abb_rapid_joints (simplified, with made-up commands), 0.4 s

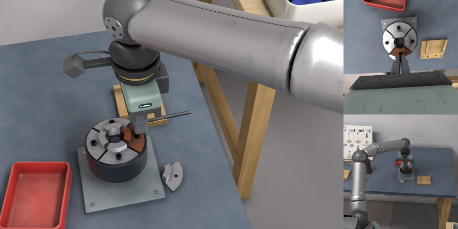R joints -10 45 -60 81 39 76 127, 560 -250 136, 0 0 -100, 1 -100 0, 4. Torso joints 469. Camera 638 256 768, -16 -62 -77, -97 24 1
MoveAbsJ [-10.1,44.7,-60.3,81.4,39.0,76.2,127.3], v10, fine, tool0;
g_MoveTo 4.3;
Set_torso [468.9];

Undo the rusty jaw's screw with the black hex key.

MoveAbsJ [-5.1,40.7,-50.7,80.8,32.2,73.1,90.5], v100, fine, tool0;
g_MoveTo 0.3;
